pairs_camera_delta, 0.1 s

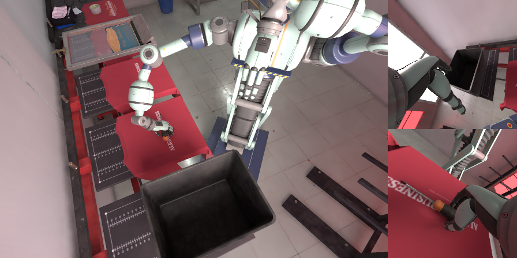R -176 22 1227, 2 55 84, 95 -27 16, 45, tips 15 17 124, 21 76 126, 4 76 125, -12 77 122. L 165 -148 637, 2 54 84, 36 -79 49, 96, tips 15 12 123, 21 -106 124, 4 -106 125, -13 -107 122. Camera 1067, -2 -54 -84

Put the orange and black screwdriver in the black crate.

R: position x=+0 y=+0 z=+0 rotation rx=+0.0 ry=+0.0 rz=+0.0 grip=-8 thumb thumb_x=+0 thumb_y=+4 thumb_z=+0 index index_x=+0 index_y=-5 index_z=+0 middle middle_x=+0 middle_y=-5 middle_z=+0 ring ring_x=+0 ring_y=-5 ring_z=+0 | L: position x=+0 y=+0 z=+0
